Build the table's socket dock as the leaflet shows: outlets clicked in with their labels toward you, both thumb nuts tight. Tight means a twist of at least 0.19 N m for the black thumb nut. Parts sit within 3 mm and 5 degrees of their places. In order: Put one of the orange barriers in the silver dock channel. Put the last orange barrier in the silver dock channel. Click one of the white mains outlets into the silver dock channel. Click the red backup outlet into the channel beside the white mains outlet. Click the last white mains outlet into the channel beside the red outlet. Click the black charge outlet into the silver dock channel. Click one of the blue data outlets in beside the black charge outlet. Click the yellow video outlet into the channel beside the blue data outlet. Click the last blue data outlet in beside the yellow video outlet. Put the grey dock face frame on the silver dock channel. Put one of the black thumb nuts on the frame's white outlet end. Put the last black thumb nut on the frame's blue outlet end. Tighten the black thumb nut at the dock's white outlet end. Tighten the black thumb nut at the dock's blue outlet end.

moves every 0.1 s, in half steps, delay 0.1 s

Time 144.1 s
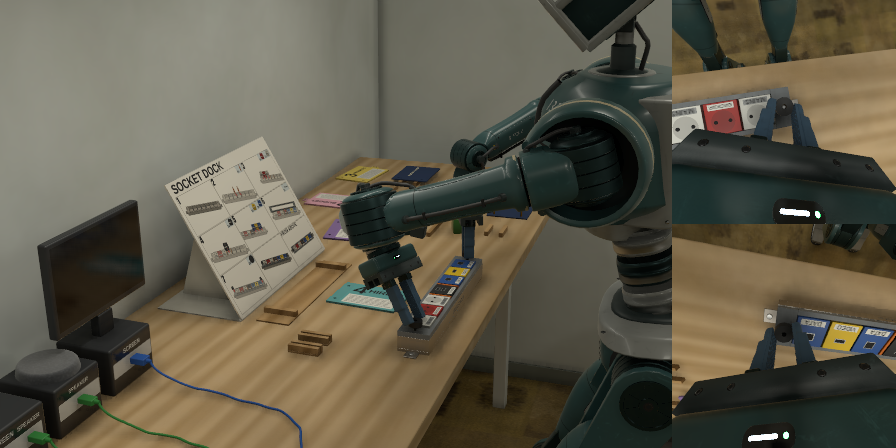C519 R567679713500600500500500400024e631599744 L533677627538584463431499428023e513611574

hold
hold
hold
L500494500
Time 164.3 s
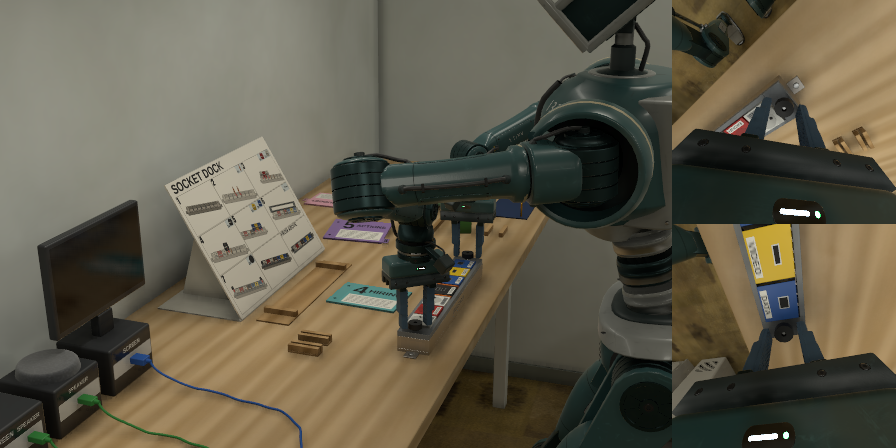C519 R567679713500600501402500520036e632601743 L533679627500600500408500461036e508596561

R500500500498384500500 L500500500500384500500
R500500500498384500500 L500500500500382500500e502520492
R500500500500384500500 L500500500500382500500
R500500500500384500500 L500502500500384500500
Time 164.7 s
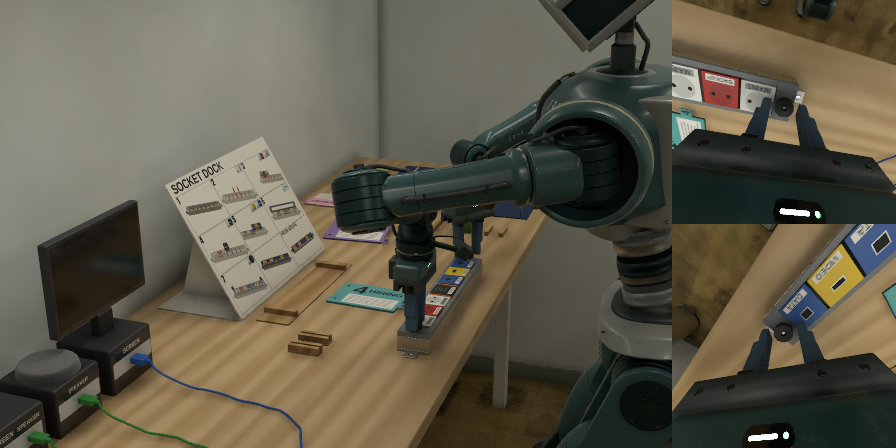C519 R566679713500600500422500437036e631600743 L533679627500600500473500404036e509600559

R500500500498384498500e494492502 L500500500500384500500e502516490
R500500500498384498500 L500500500500384500500
R500500500498392500500 L500500500500392502500
R500500500500432500500 L500500500500432502500
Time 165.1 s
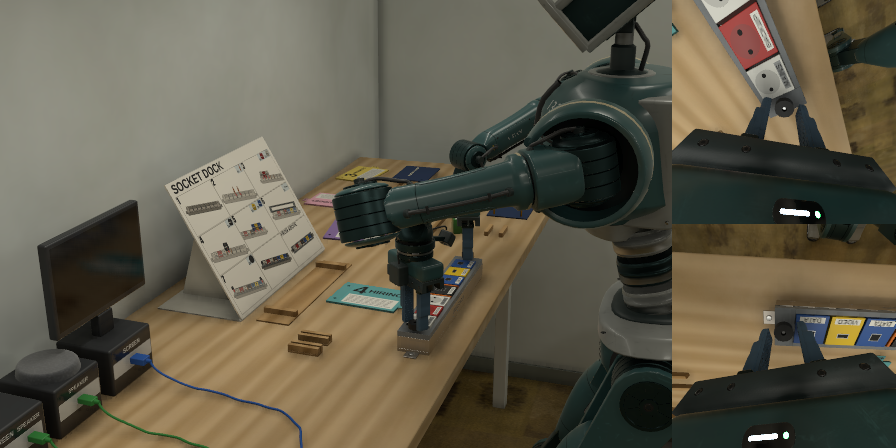C519 R567679713501600500499500400036e631599744 L533679627500600500557500418036e510604557

R500500500500476500500
L500500500
hold
R500500500500506500464 L500500500500504500464
